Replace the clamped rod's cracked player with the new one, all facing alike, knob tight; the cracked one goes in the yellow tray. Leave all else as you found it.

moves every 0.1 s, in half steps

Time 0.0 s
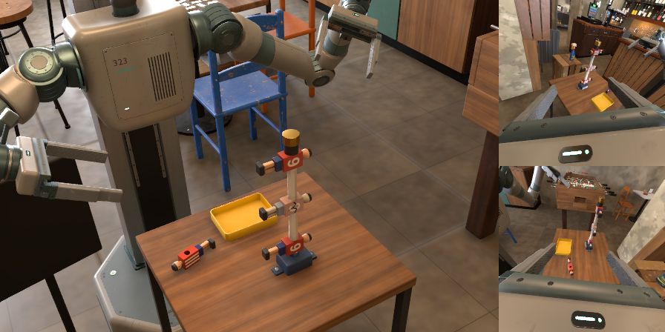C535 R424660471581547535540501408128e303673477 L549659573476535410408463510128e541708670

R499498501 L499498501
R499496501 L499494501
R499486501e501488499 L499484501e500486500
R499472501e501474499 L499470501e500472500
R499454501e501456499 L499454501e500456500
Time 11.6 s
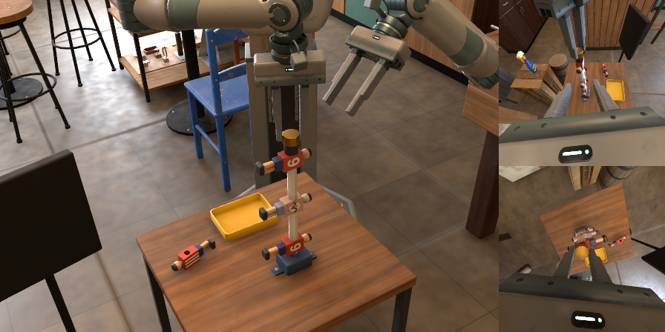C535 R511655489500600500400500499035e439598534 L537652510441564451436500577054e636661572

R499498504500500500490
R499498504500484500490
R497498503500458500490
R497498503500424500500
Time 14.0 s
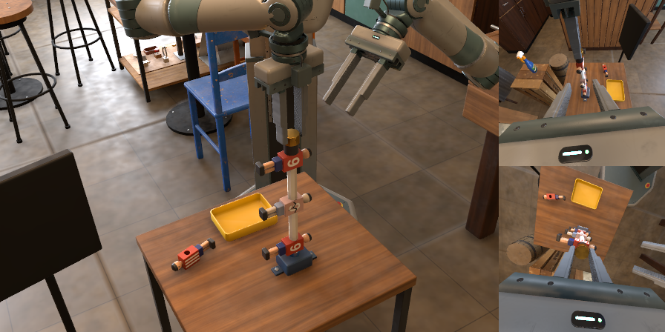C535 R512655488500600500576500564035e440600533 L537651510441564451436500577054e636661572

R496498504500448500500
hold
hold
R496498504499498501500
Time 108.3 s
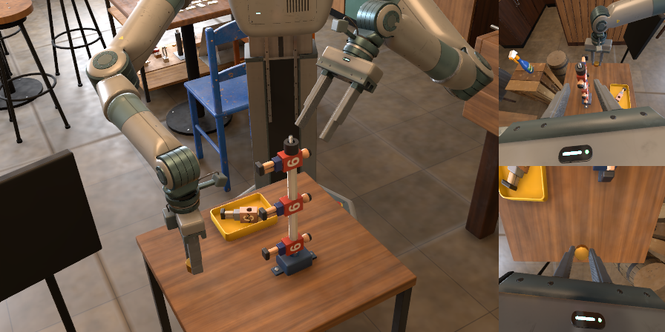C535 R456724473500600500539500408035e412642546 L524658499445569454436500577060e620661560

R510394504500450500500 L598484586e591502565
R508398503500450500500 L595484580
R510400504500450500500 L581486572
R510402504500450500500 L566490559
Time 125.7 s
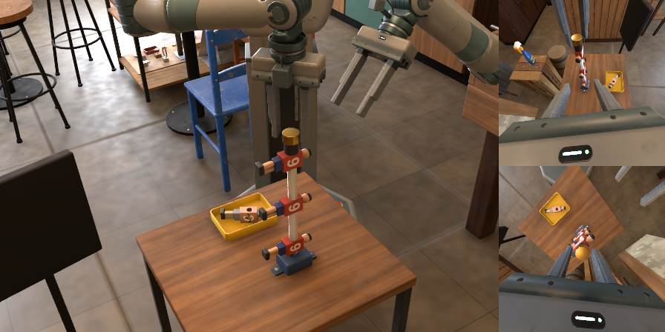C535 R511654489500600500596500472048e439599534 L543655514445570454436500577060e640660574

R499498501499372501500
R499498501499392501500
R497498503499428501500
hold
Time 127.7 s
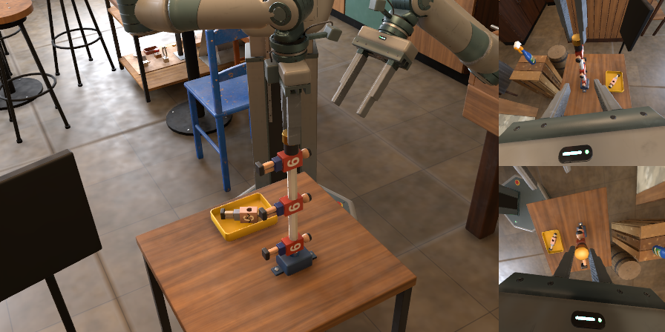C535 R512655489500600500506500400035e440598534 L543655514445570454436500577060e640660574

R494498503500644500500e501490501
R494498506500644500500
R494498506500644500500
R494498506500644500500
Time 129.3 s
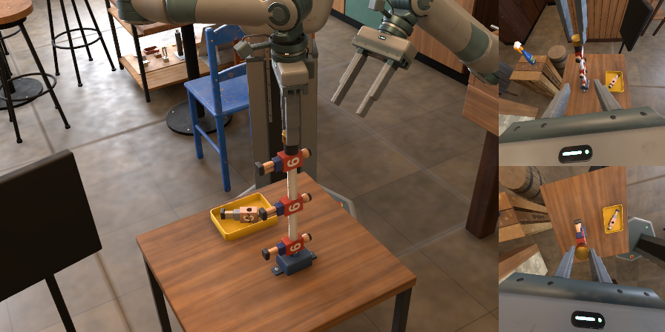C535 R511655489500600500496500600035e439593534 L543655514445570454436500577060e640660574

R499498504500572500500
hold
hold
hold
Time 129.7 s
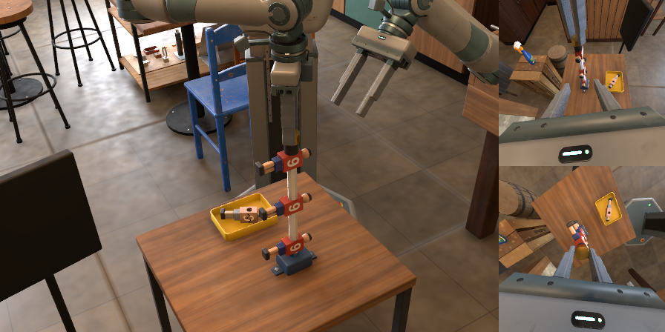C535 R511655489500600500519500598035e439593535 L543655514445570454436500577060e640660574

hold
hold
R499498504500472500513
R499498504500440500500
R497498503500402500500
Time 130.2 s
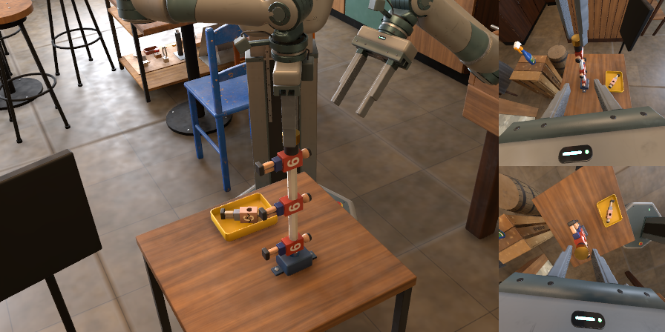C535 R511655489500600500507500600048e439593534 L543655514445570454436500577060e640660574

R497498503500380500500
R497498503500366500500
R497498503500360500500
R497496503500358500500
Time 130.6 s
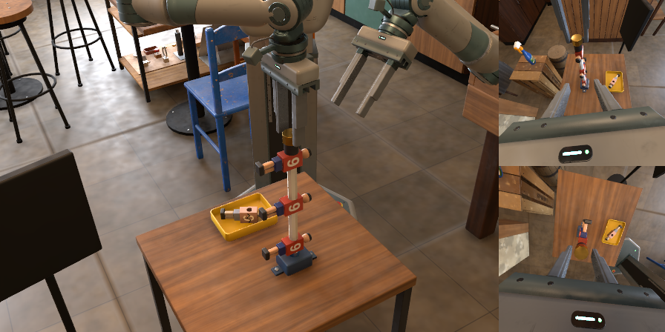C535 R511655489500600500441500581048e439594534 L543655514445570454436500577060e640660574

R497496503500356500500
R499498501500356500500
R499498501500356500500
R499498501500358500500
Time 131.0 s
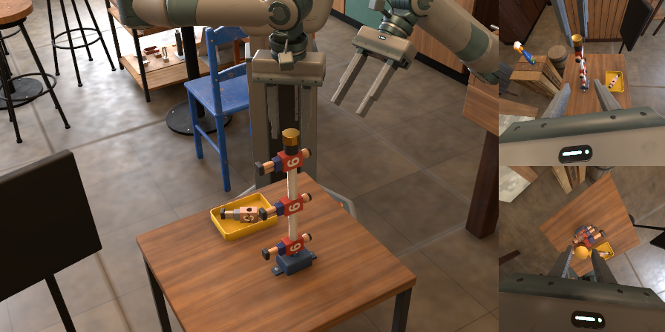C535 R511655489500600500401500514048e439596534 L543655514445570454436500577060e640660574

R497498503500358500500
R497498503500358500500
R497498503500356500500
R497498503500356500500
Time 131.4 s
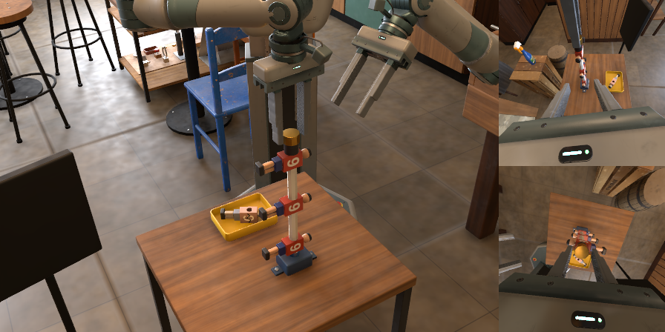C535 R511655489500600500421500439048e439597534 L543655514445570454436500577060e640660574

R497498503500356500500
R497498503500356500500
R497498503500358500500
R499498504500358500500
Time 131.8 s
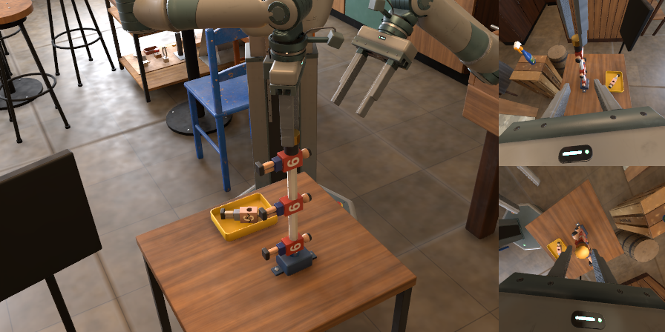C535 R511654489500600500488500401048e439598534 L543655514445570454436500577060e640660574

R500498503500358500500
R500498503500356500500
R499498501500356500500
R497498503500356500500
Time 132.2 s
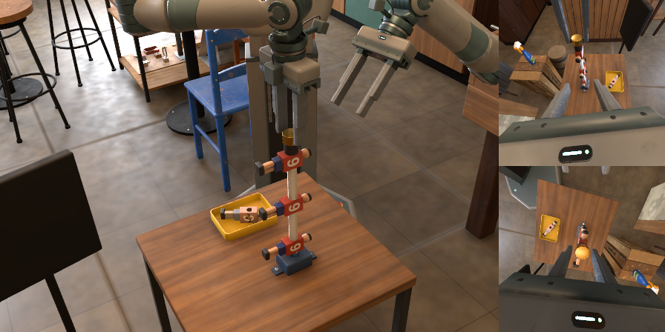C535 R511654489500600500563500422048e439599534 L543655514445570454436500577060e640660574

R497498503500358500500
R497498503500358500500
R497498503500360500500
R497496503499372501500
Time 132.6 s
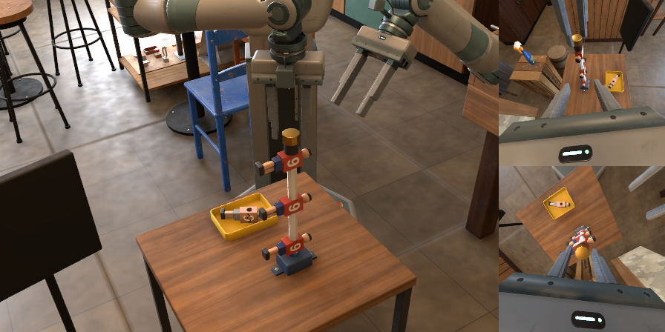C535 R511654489500600500600500491048e439600534 L543655514445570454436500577060e640660574

R497496503499392501500
R499496501499428501500
hold
R499498501500486500500
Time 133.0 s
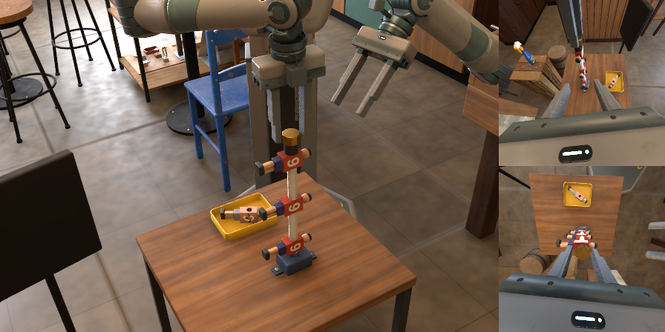C535 R511654489500600500592500538048e439600534 L543655514445570454436500577060e640660574

hold
hold
hold
R499498504500530500460
R499498504500560500460
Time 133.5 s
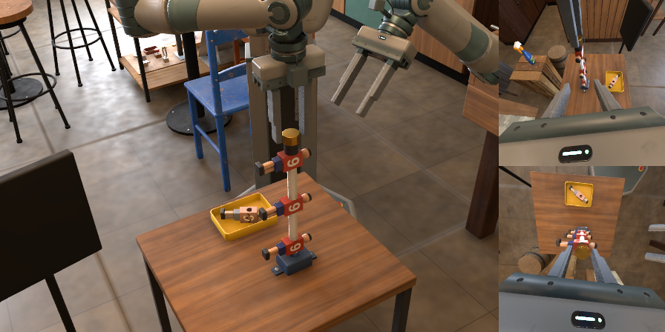C535 R511654489500600500593500537048e440600534 L543655514445570454436500577060e640660574

R497498503500598500460
R497498503500620500490
R497500503500636500490
R497500503500640500490
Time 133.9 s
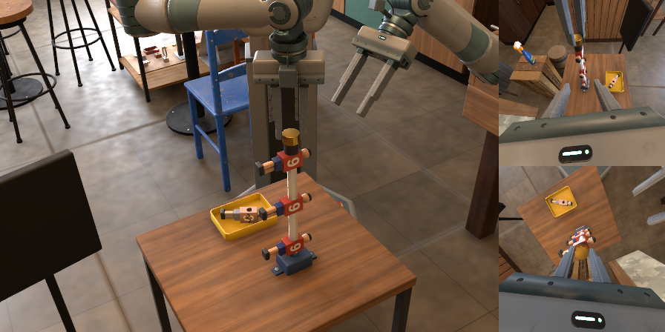C535 R511654489500600500598500479035e440599534 L543655514445570454436500577060e640660574

R497500503500642500500
R494500503500642500500
R494500503500644500500
R494500503500644500500
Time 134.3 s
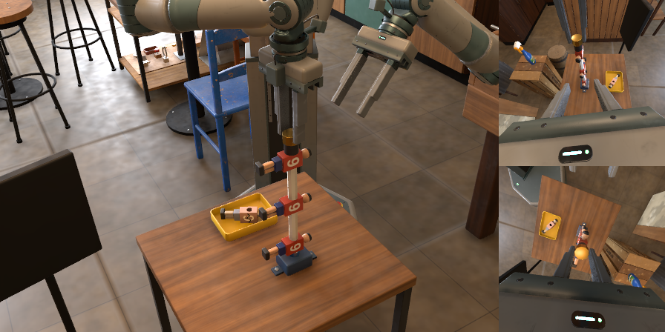C535 R512654489500600500553500415035e440599534 L543655514445570454436500577060e640660574

R494500503500644500500
R496500504500644500500e501492501
R496500504499644499500
R496500504499644499500
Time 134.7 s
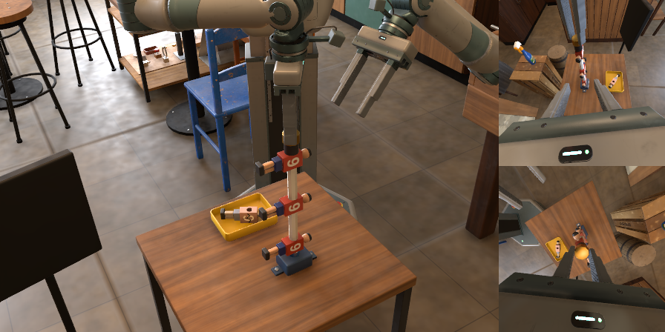C535 R512654489500600500476500403035e440597534 L543655514445570454436500577060e640660574

R496500504500644500500
R494500506500644500500
R494500506500642500500
R494500506500642500500
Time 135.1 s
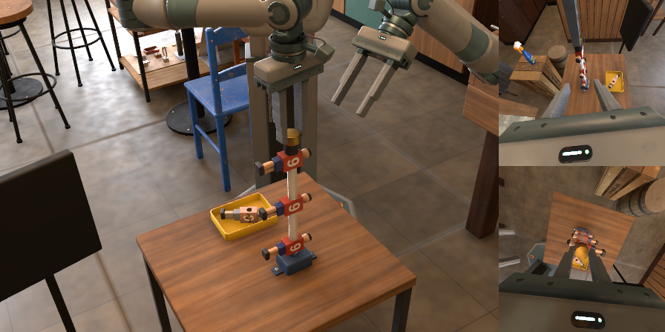C535 R512654488500600499414500449035e439596534 L543655514445570454436500577060e640660574

R494500506501642501500
R494500506501644501500
R496502507501644499500
R497502506501644499500
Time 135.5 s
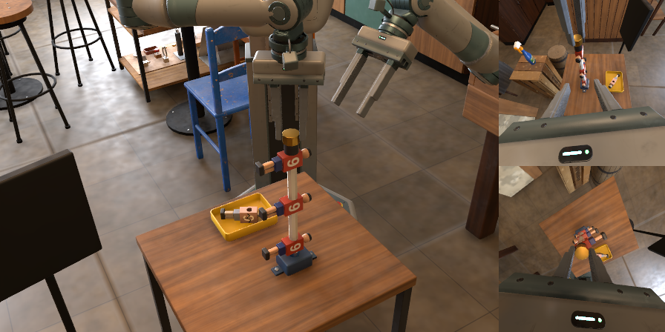C535 R511654488500600499404500526035e439595534 L543655514445570454436500577060e640660574

R497502506501644499500
R497502506501642499500
R497502506500642500500
R497502506500640500500
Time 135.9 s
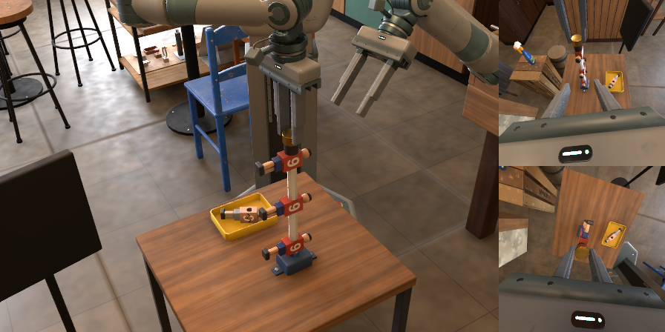C535 R511655489500600500451500587035e439594534 L543655514445570454436500577060e640660574

R497502506500628500500
R497502506500608500500
R497502506500572500500
hold
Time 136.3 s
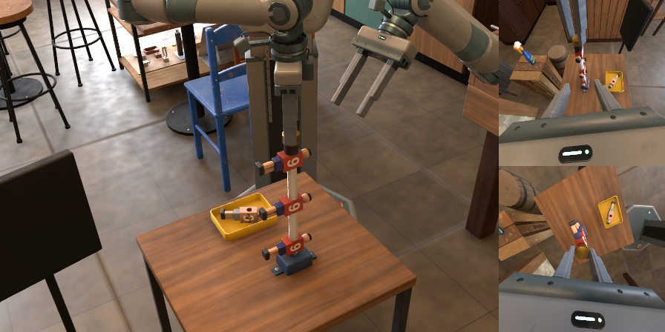C535 R511655489500600500513500599035e439593534 L543655514445570454436500577060e640660574

R499502504500514500500
hold
hold
hold
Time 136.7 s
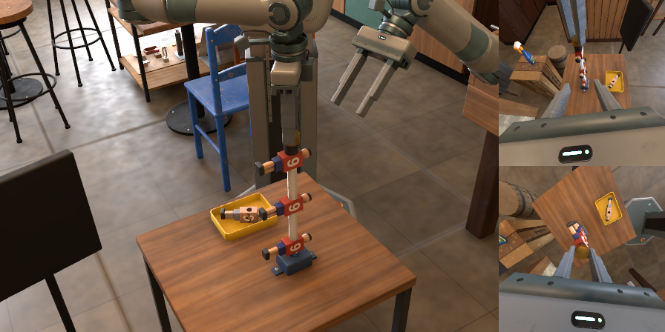C535 R511655489500600500520500598035e439593534 L543655514445570454436500577060e640660574

R499502504500470500513
R499502504500438500500
R497500503500402500500
R497496503500380500500
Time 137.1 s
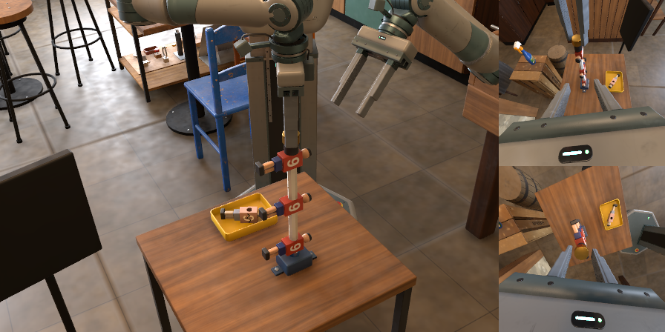C535 R511655489500600500494500600048e439594534 L543655514445570454436500577060e640660574

R497496503500366500500
R497496503500360500500
R497498503500356500500
R497498503500356500500
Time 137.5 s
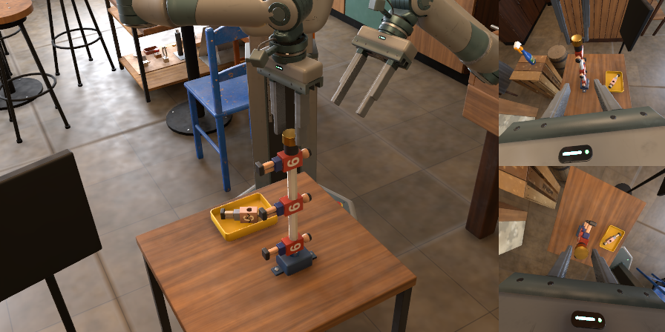C535 R511655489500600500427500568048e439595534 L543655514445570454436500577060e640660574

R499498501500356500500
R499498501500358500500
R500498503500358500500
R499498504500358500500
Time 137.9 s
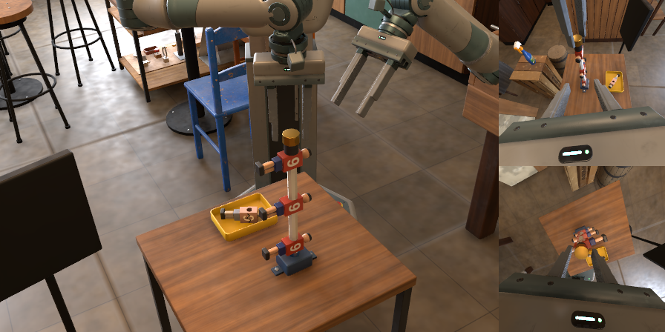C535 R511655489500600500400500495048e439596534 L543655514445570454436500577060e640660574

R499498504500356500500
R497498503500356500500
R497498503500356500500
R497498503500356500500
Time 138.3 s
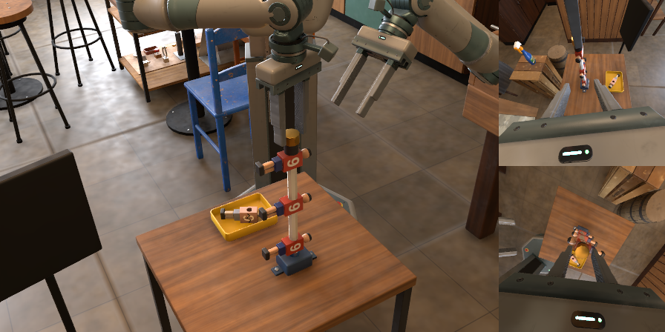C535 R511655489500600500434500425048e439597534 L543655514445570454436500577060e640660574

R497498503500358500500
R497498503500358500500
R499498501500358500500
R499498501500356500500
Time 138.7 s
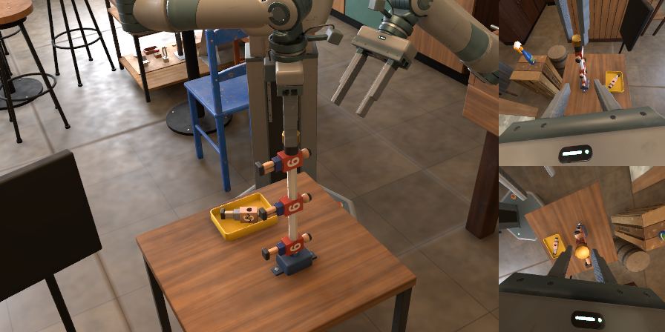C535 R511655489500600500508500400048e439598534 L543655514445570454436500577060e640660574

R499498501500356500500
R497498503500356500500
R497498503500356500500
R497498503500358500500
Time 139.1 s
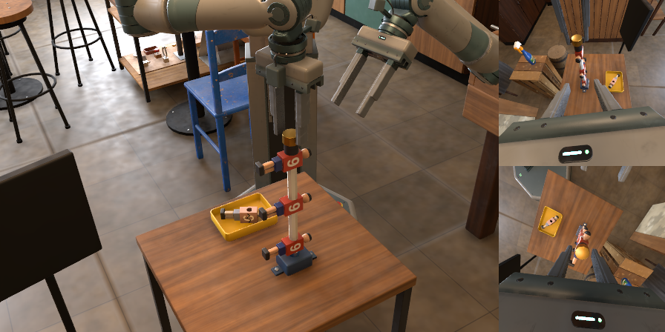C535 R511655489500600500577500437048e439599534 L543655514445570454436500577060e640660574

R497498503500358500500
R497498503499360501500
R497498503499372501500
R499498504499392501500
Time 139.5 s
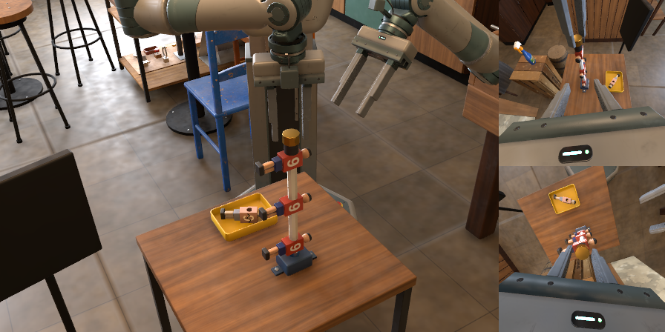C535 R511655489500600500600500509048e439600534 L543655514445570454436500577060e640660574

R499498504500428500500
hold
R499498501
hold
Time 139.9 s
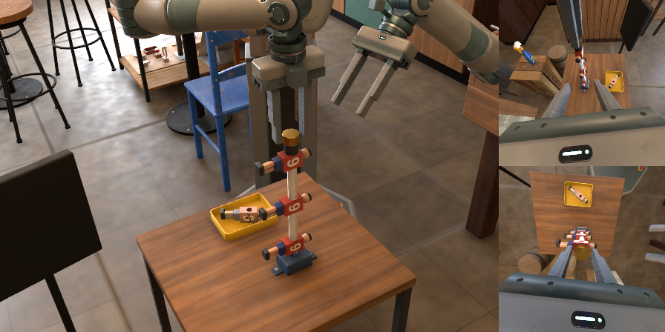C535 R511655489500600500592500539048e439600534 L543655514445570454436500577060e640660574

hold
hold
R497498503500528500460
R497498503500560500460
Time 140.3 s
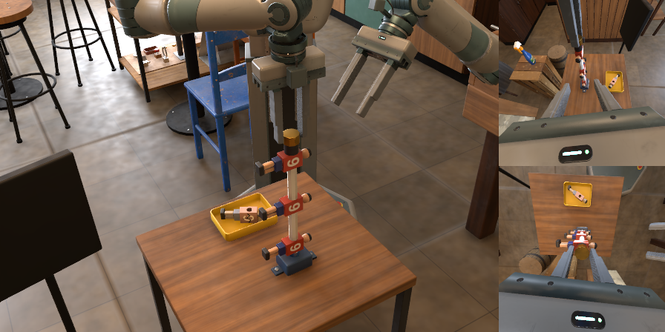C535 R511655489500600500594500534035e439600534 L543655514445570454436500577060e640660574

R497498503500598500460
R497498503500622500500
R497498503500634500500
R497498503500640500500
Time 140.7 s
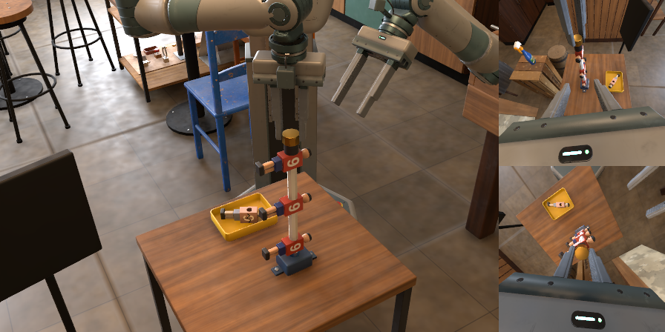C535 R512655489500600500595500469035e439600534 L543655514445570454436500577060e640660574

R496498501500642500500
R494498503500644500500
R494498503500644500500
R494498503500644500500
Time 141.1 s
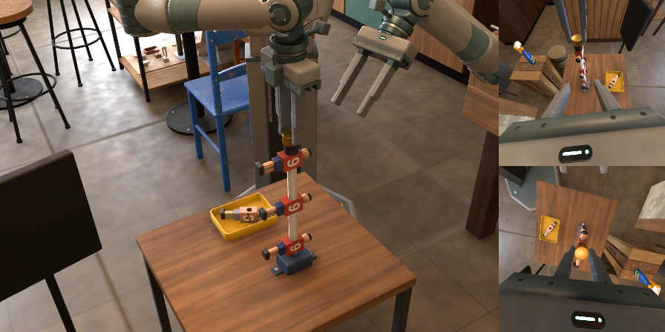C535 R512655489500600500544500410035e439599534 L543655514445570454436500577060e640660574

R494498503500644500500e506490500
R494498503500644500500
R496498504500644500500
R496498504500644500500
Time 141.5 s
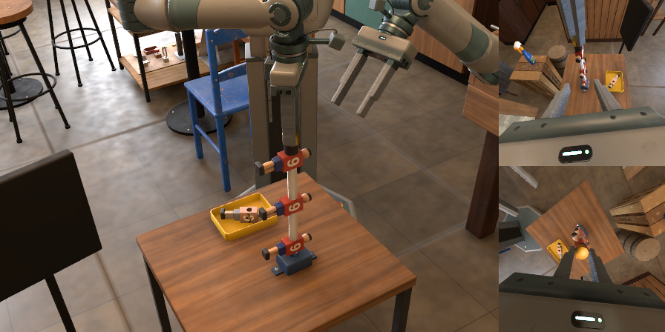C535 R512655489500600500467500406035e439598534 L543655514445570454436500577060e640660574

R494498506500642500500
R494498506500642500500
R494498506500642500500
R494498506500644500500
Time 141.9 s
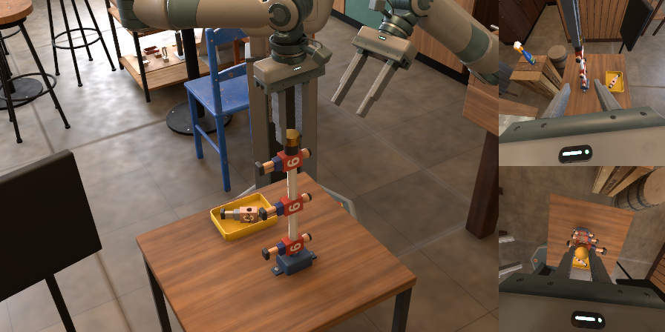C535 R512655488500600500409500458035e439597534 L543655514445570454436500577060e640660574

R494498506500644500500
R496498507500644500500
R496498507500644500500
R496498507500644500500
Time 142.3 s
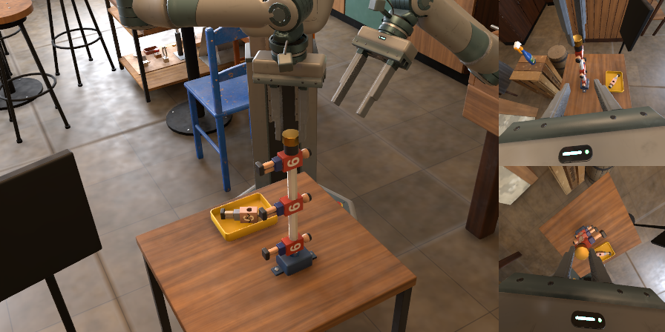C535 R511655488500600500407500536035e439596534 L543655514445570454436500577060e640660574

R497498506500644500500
R497498506501644499500
R497498506500644500500
R494498503500644500500
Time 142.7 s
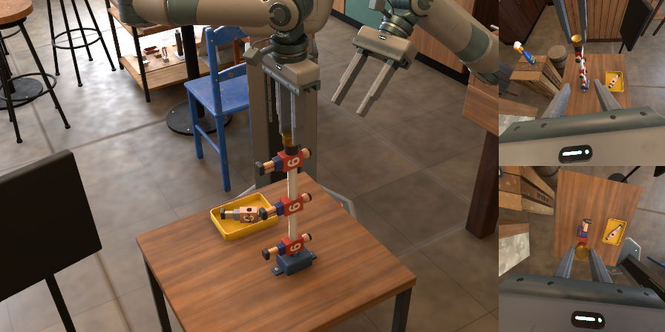C535 R512655489500600500459500591036e439595534 L543655514445570454436500577060e640660574

R494498503500632500500
R494498503500612500500
R496498504500574500500
R499498504500540500500
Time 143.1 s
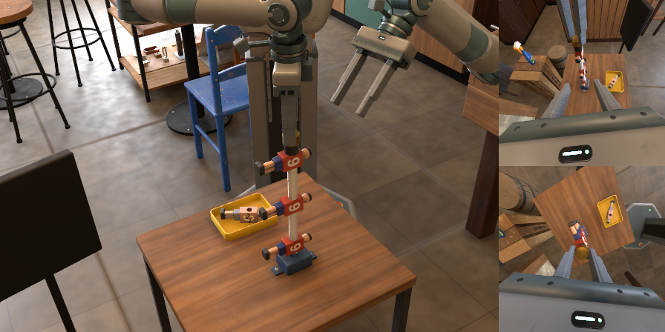C535 R511655489500600500514500599035e439593535 L542655514445570454436500577060e640660574

R499498504
hold
hold
hold
R499498504500504500535
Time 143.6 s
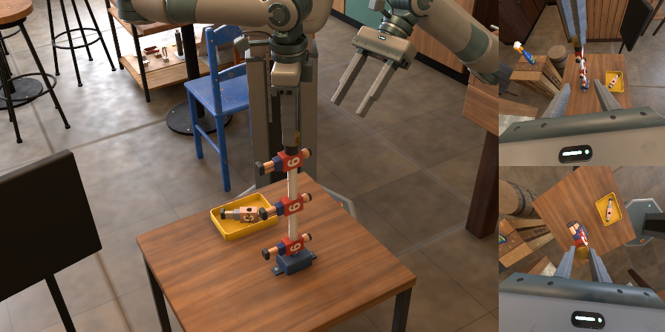C535 R511655489500600500518500598035e439593534 L543655514445570454436500577060e640660574

hold
hold
hold
R499486501500500500500
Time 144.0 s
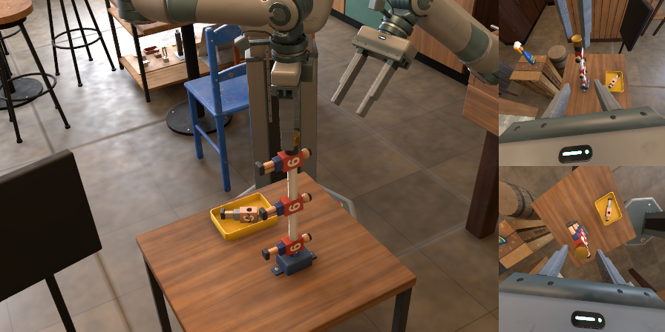C535 R511655489499600500519500598070e439593534 L543655514445570454436500577060e640660574

R499466501499496499500
R496444507499492499500
R490430518499488499500
R478432541500482500500
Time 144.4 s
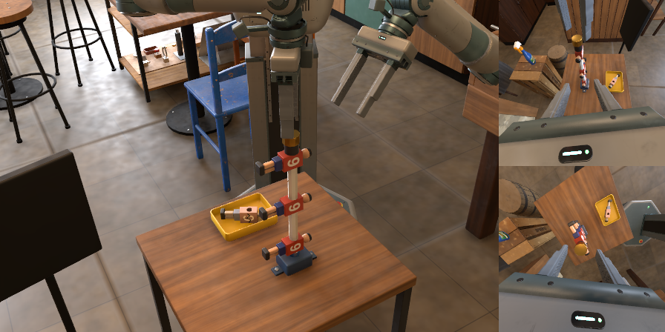C535 R511647490500600499515501599070e439589535 L543655514445570454436500577060e640660574

R465446570500476500500
R452464591500470500500
R447478605501466499500
R448484601503468500500
